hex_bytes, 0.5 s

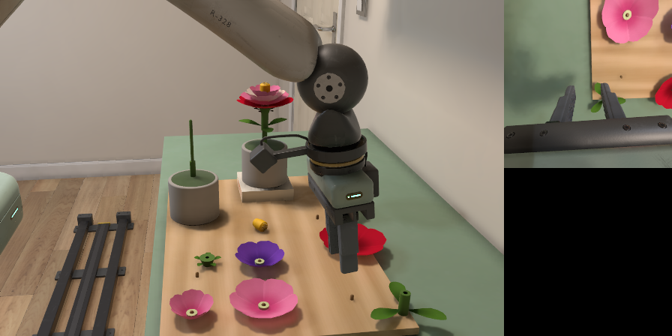R 113 348 582, 12 99 2, -17 0 99, 36. Base. Camera 1275, 0 37 93, 100 0 0

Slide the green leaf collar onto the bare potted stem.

3EC997B4D7F47747C8AC9800800800
